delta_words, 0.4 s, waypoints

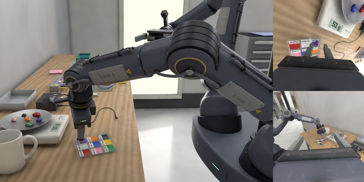R 57 139 1030, -52 7 -85, -86 1 52, 110. L -177 387 739, -15 91 39, -31 -41 85, 36. Camera 435, 0 32 95, 100 -1 0

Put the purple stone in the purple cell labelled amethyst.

R right 0 tipaway 0 L right 4 up 60 near 12 tipaway 0 open 19
